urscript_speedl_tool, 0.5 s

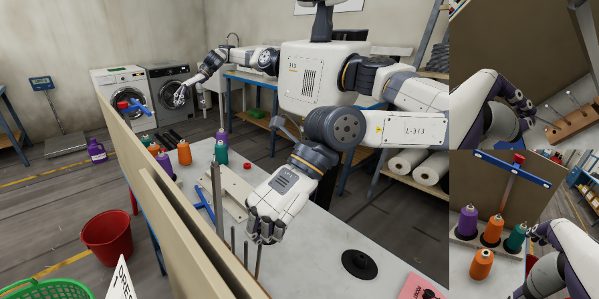R -157 298 933, -8 94 -32, -90 -21 -38, 96, tips 15 -12 123, 21 106 124, 4 106 125, -13 107 122, -28 104 102. L 54 335 281, -9 100 -2, 84 9 54, 0, tips 15 -37 124, 24 -49 125, 6 -52 125, -10 -41 61, -21 -40 55. Camera 535, -2 49 87, 100 4 0

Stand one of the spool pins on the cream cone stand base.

speedl(in_tool([0.000, 0.000, 0.000, 0.00, 0.00, 0.00]), a=5) # right
rq_move(0) # right
set_thumb([0.000, 0.000, 0.000]) # right
set_index([0.000, 0.000, 0.000]) # right
set_middle([0.000, 0.000, 0.000]) # right
set_ring([0.000, 0.000, 0.000]) # right
set_little([0.000, 0.000, 0.000]) # right
speedl(in_tool([0.187, 0.128, -0.026, 0.00, 0.01, 0.20]), a=5) # left
rq_move(255) # left
set_thumb([0.000, 0.000, 0.000]) # left
set_index([0.000, 0.000, 0.000]) # left
set_middle([0.000, 0.002, 0.000]) # left
set_ring([0.000, -0.003, -0.002]) # left
set_little([-0.001, 0.000, -0.003]) # left
